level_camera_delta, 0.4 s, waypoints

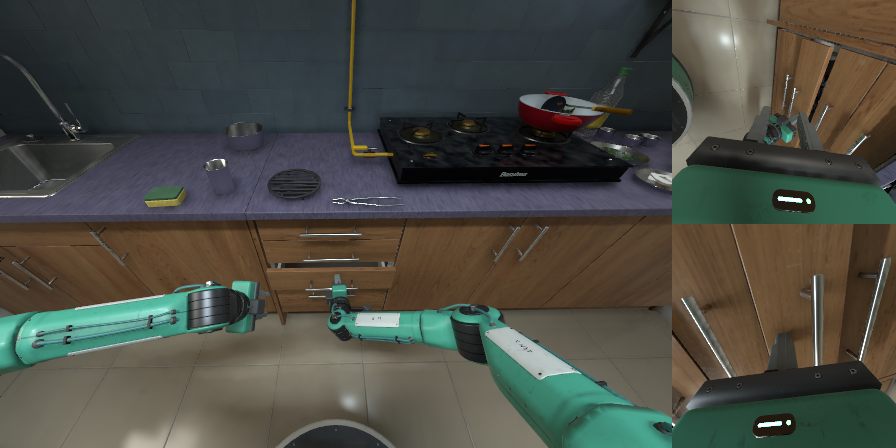R 6 763 535, -7 21 97, 2 98 -21, 0. L -197 596 332, 20 84 51, 3 -52 85, 40. Base. Head 0 42. Camera 1270, 0 67 74, 100 0 0

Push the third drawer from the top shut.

R499500522500500500500 L500500500500500500500 B500500500
